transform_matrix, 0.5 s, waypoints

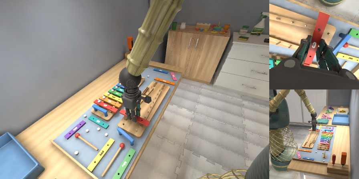R 636 3 82, 0 0 -100, -13 99 0, 25. Base. Camera 371 293 581, 50 -58 -64, -78 -62 -5
matrix: -0.992 -0.128 -0.004 0.636 -0.128 0.992 -0.004 0.003 0.005 -0.004 -1.000 0.082; gripper: 0.025
base: 0.000 0.000 0.000

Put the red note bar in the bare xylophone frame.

matrix: -0.992 -0.128 -0.004 0.636 -0.128 0.992 -0.004 0.003 0.005 -0.004 -1.000 0.069; gripper: 0.017
